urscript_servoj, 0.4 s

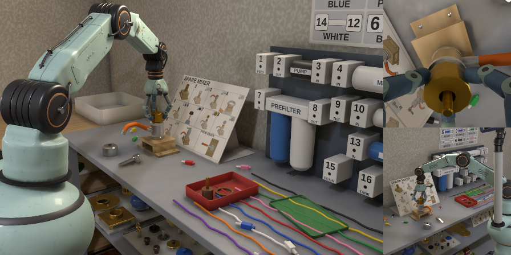R joints -30 48 61 -4 63 -93, 546 319 144, 0 0 -100, -56 83 0, 44, tips 0 -30 145, 26 14 145, -26 17 145. Torso joints 270. Base. Camera -345 -907 547, 63 72 -29, 75 -66 -1
servoj([-0.5176, 0.8405, 1.0692, -0.0774, 1.1065, -1.6194])
rq_move(175)
set_thumb([0.000, -0.030, 0.145])
set_index([0.026, 0.014, 0.145])
set_middle([-0.026, 0.017, 0.145])
set_torso([0.270])
set_base([0.000, 0.000, 0.0000])

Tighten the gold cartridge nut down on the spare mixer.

servoj([-0.5161, 0.8344, 1.0786, -0.0727, 1.0974, -0.7806])
rq_move(202)
set_thumb([0.000, -0.002, 0.131])
set_index([-0.010, -0.005, 0.122])
set_middle([0.009, -0.007, 0.122])
